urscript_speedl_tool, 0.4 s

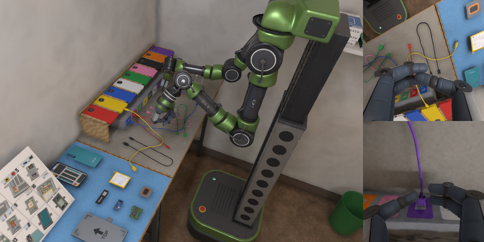R -16 1028 1415, -19 98 9, -24 5 -97, 15, tips 0 -17 129, 12 16 130, -12 16 131. L -10 852 891, -7 100 3, -79 -4 -62, 0, tips 0 -4 121, 12 -2 131, -12 -2 131. Base. Camera 1063, 6 68 73, 100 -9 0

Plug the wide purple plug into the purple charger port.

speedl(in_tool([-0.012, 0.004, 0.001, 0.01, 0.01, -0.01]), a=5) # right
rq_move(224) # right
set_thumb([0.000, 0.000, 0.000]) # right
set_index([0.000, 0.000, 0.000]) # right
set_middle([0.000, 0.000, 0.000]) # right
speedl(in_tool([0.000, 0.000, 0.000, 0.00, 0.00, 0.00]), a=5) # left
rq_move(255) # left
set_thumb([0.000, 0.000, 0.000]) # left
set_index([0.000, 0.000, 0.000]) # left
set_middle([0.000, 0.000, 0.000]) # left
set_base([0.000, 0.000, 0.000])
